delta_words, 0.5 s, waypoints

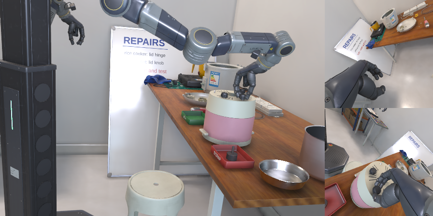R 333 248 1133, 0 100 0, -60 0 80, 19, tips 15 29 124, 24 63 125, 6 63 125, -10 43 56, -22 42 51. L -429 146 1577, 0 100 0, -60 0 -80, 23, tips 15 -28 124, 24 -66 126, 7 -66 125, -10 -40 66, -22 -39 60. Base. Camera 460, 2 28 96, 100 -9 0

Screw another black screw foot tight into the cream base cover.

R left 1 down 2 tipaway 0 close 15t503514496i499492498m500495498r500500500l501499500 L right 0 open 1t501500500i500499500m500500500r500500500l500500500 B500500500
